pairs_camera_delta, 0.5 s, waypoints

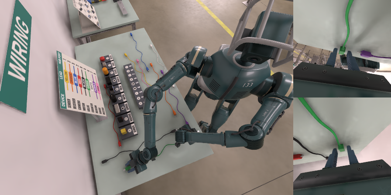R -104 412 827, -59 62 52, 44 78 -44, 30. L 308 227 905, 61 11 78, -43 -79 44, 30. Base. Camera 1740, -5 -47 -88

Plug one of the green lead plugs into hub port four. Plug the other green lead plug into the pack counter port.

R: position x=+0 y=+1 z=+3 rotation rx=+0.0 ry=+0.1 rz=+0.4 grip=-30 | L: position x=+0 y=+2 z=+3 rotation rx=-0.1 ry=-0.1 rz=+0.1 grip=-30 | base forward=+0 left=+0 turn_left=+0.0
